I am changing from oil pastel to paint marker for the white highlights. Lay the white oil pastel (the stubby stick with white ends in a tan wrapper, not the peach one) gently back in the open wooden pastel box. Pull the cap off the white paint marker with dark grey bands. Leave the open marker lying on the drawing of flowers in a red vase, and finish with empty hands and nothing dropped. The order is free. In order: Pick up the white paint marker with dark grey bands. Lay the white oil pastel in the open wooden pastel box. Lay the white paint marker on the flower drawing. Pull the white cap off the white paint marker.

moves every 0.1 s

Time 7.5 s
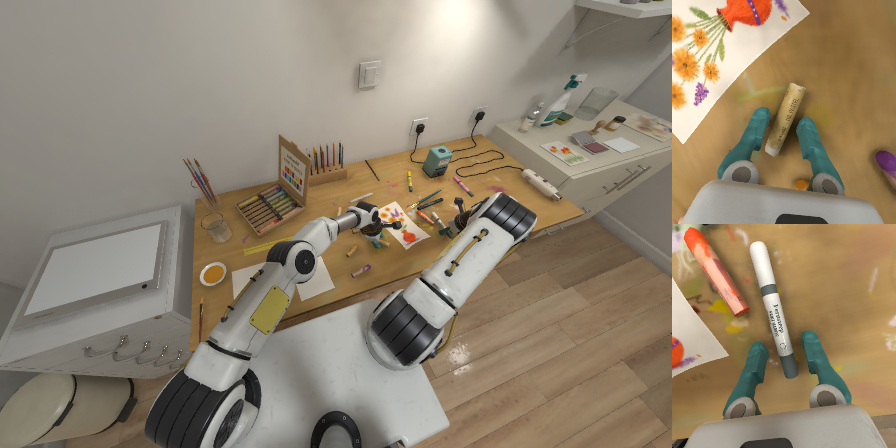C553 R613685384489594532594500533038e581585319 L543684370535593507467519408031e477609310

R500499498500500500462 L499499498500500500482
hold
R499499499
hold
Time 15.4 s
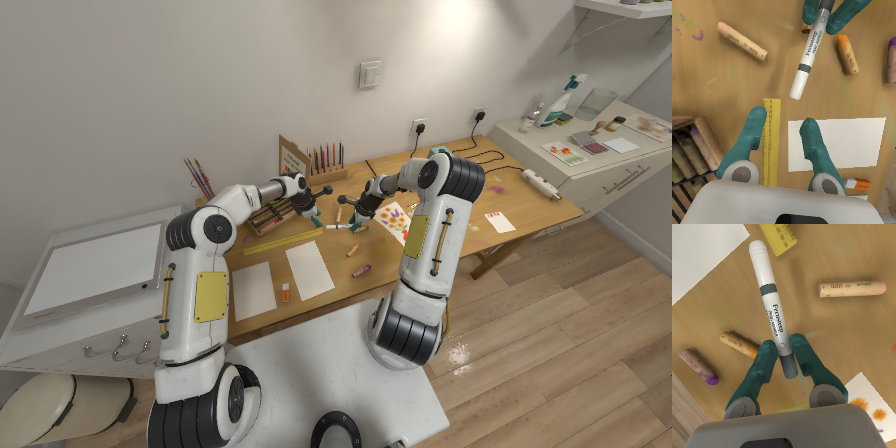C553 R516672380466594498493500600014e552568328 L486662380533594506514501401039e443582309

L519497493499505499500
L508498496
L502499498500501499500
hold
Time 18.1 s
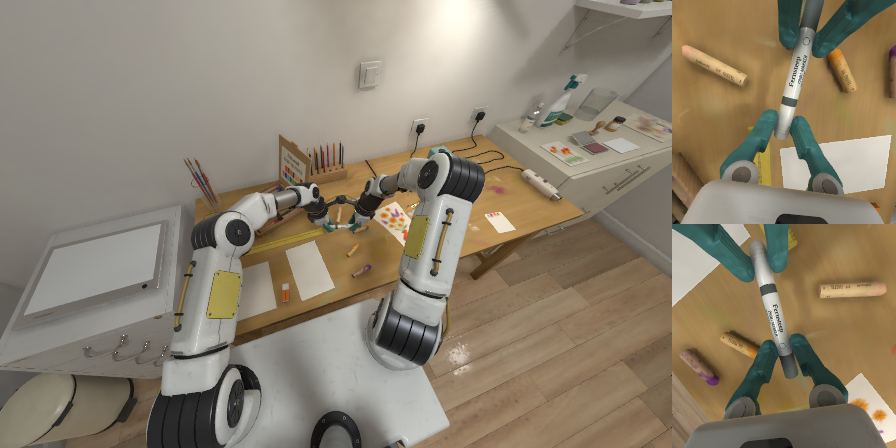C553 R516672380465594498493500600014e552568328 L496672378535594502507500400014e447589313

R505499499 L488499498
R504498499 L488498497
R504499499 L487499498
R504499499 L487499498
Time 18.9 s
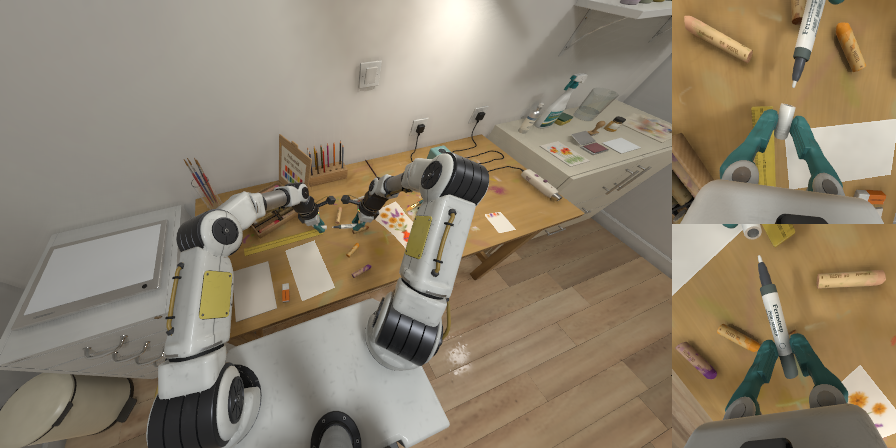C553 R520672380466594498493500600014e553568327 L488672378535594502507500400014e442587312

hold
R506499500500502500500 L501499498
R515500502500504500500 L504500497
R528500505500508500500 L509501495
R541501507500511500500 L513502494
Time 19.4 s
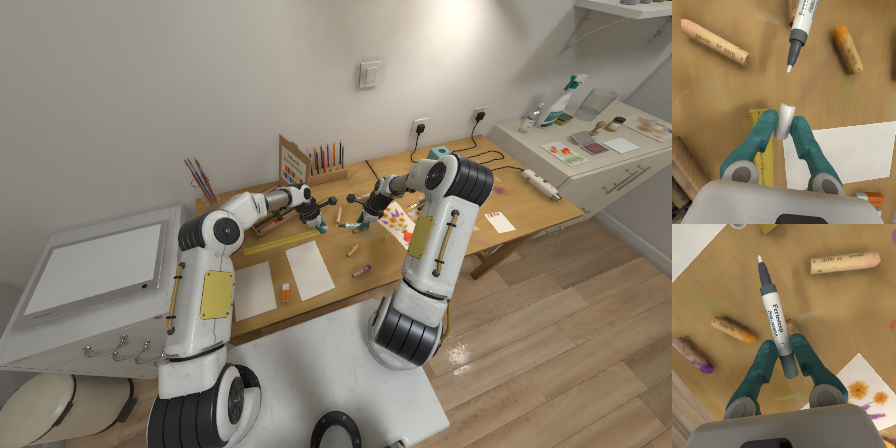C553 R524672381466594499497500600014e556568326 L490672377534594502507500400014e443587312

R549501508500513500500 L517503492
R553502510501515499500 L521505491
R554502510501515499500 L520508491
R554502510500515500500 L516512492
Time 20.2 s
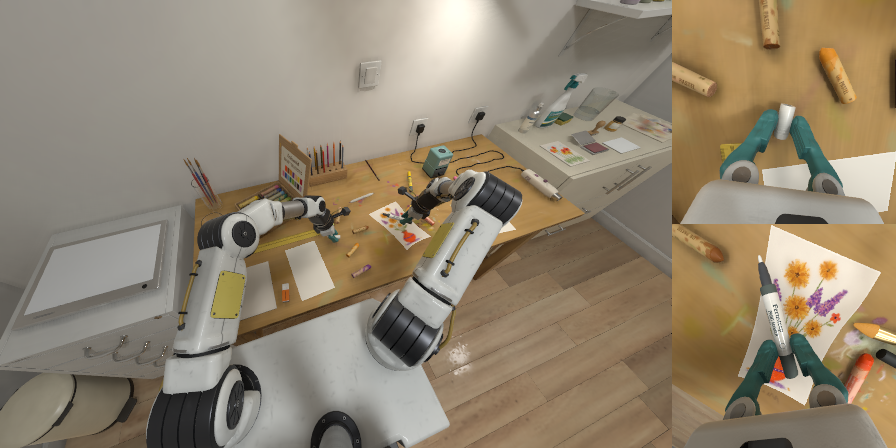C553 R569676390468594513540500592014e571577324 L501682373534594502507500400014e449591313

R517518503501505499500 L499506499
R505516500 L500505499
R499513499 L499505499
R498509499 L499504498
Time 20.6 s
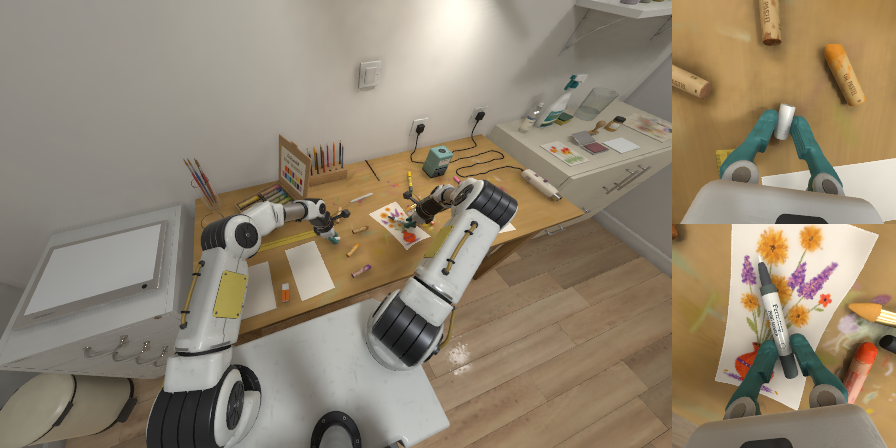C553 R574684391469594515544500590014e573583325 L501685373534594502507500400014e449593314

R499504499
hold
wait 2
R499499499500500500517 L499499499500500500517
hold
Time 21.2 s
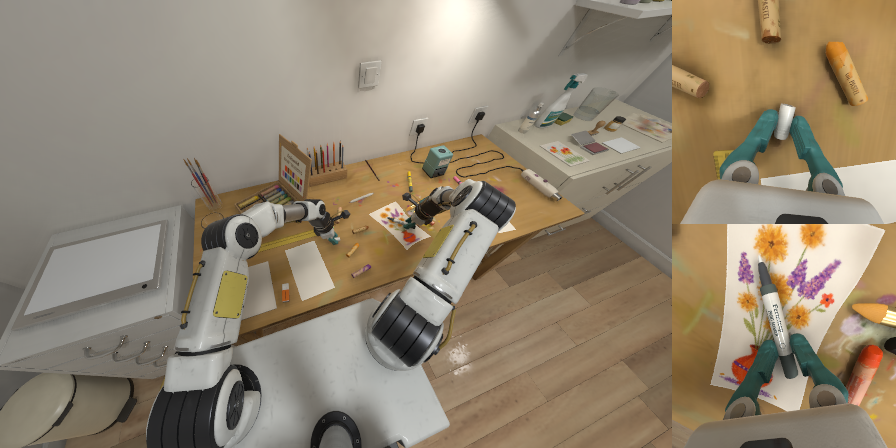C553 R574685391470594515544499590014e573584326 L501685373534594502507500400014e449594314

hold
L500499499
hold
hold
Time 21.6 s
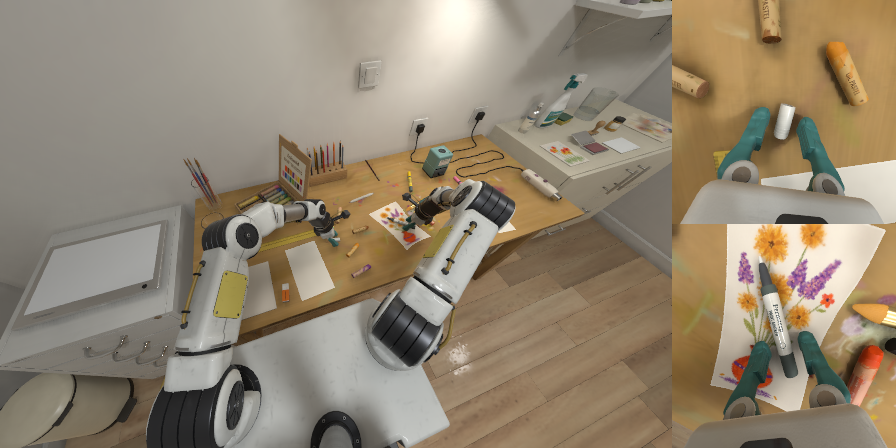C553 R574685391469594515544499590031e573584326 L501685373534594502507500400031e449594314

R499495499 L499496499
R499490499 L499490499
R499480497500500500540 L499480497500500500540
R498469495500500500540 L498470495500500500540
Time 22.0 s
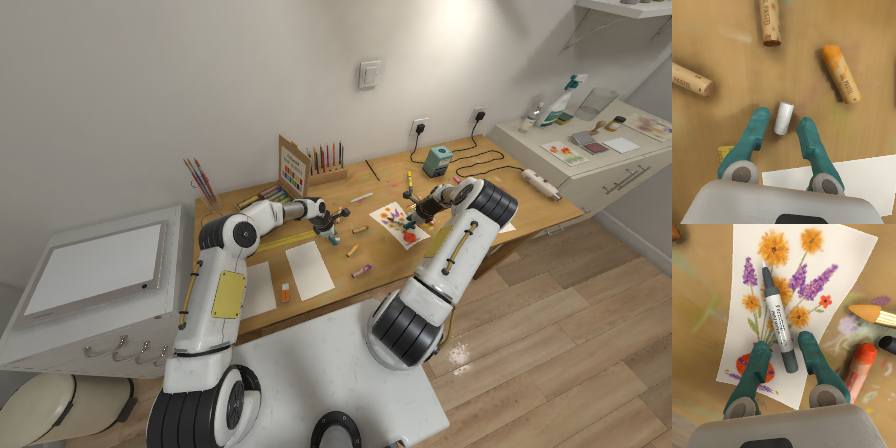C553 R574681390470594515544500590031e573581324 L501681372534594502507500400031e449591313

R496461488500500500540 L495462489501500500540
R492460478500500500540 L491460478500500500540
R489461471500500500531 L489461471500500500540
R488464470 L489464471499501500531
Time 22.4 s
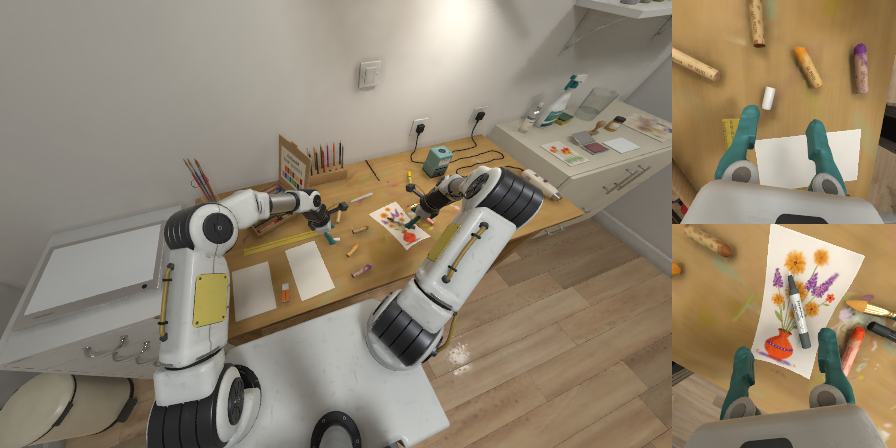C553 R571665383470594516544499590071e569566316 L498665365534594504508501400066e444575306

R491472476 L490472476499501500500
R494482484 L493481484
R496490491 L496490491
R498495496
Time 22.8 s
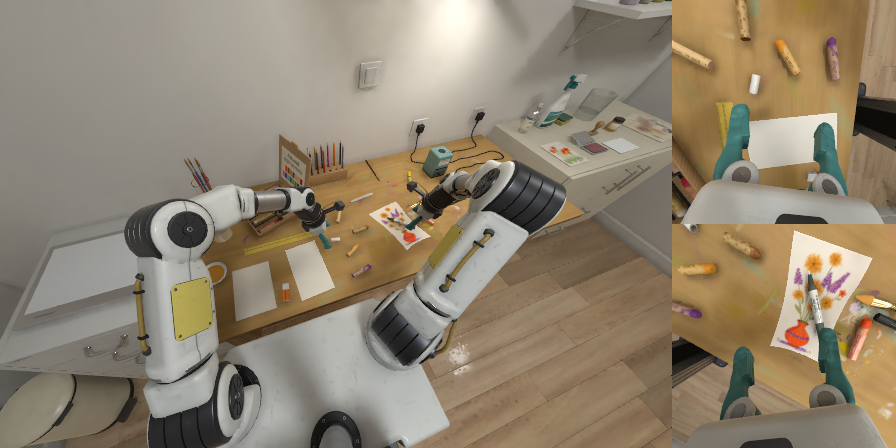C553 R569657376470594516544499590072e566558309 L495657358534594503507501400072e441566300

hold
hold
L500499498
hold
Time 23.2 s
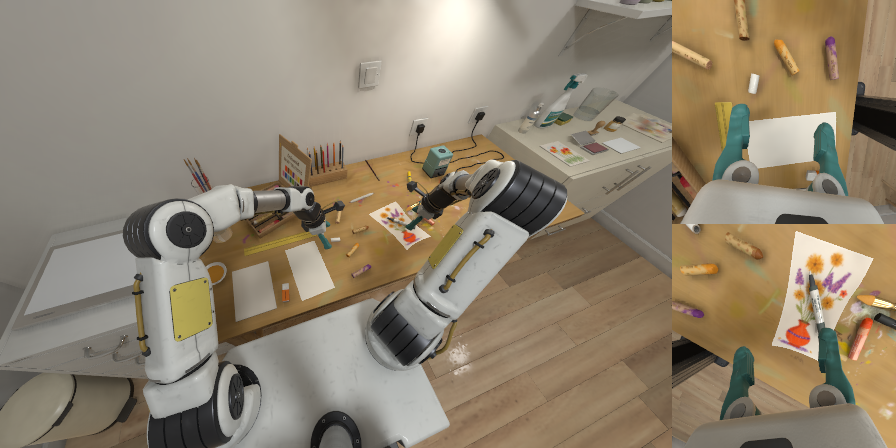C553 R568656376470594515544499590072e565558309 L495657358534594502507500400072e441566300

hold
L499499499
hold
hold
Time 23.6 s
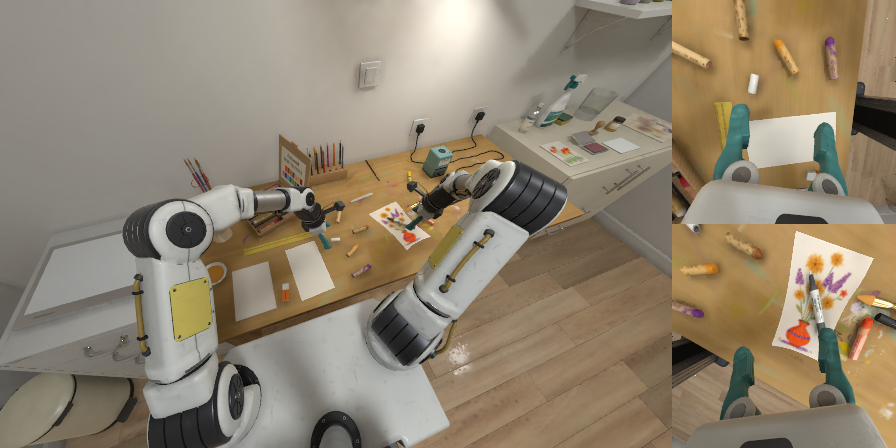C553 R568656376470594515544499590072e565558309 L495657358534594502507500400072e441566300

hold
hold
hold
hold
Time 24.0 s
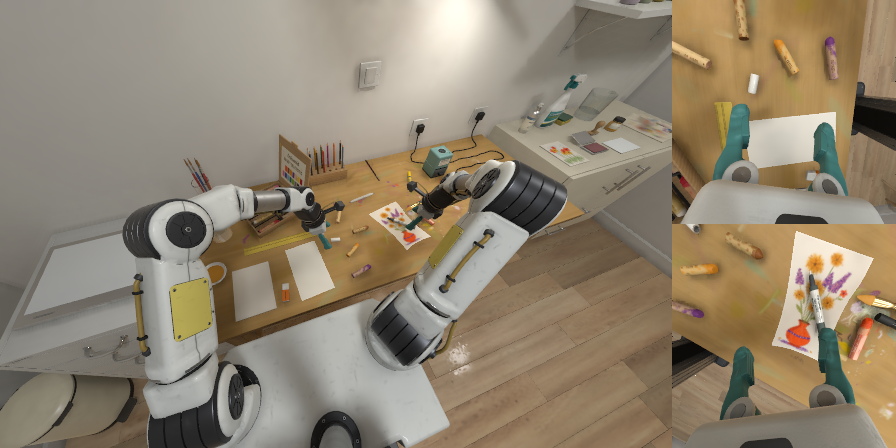C553 R568656376470594515544499590072e565558309 L495657358534594502507500400072e441566300

done
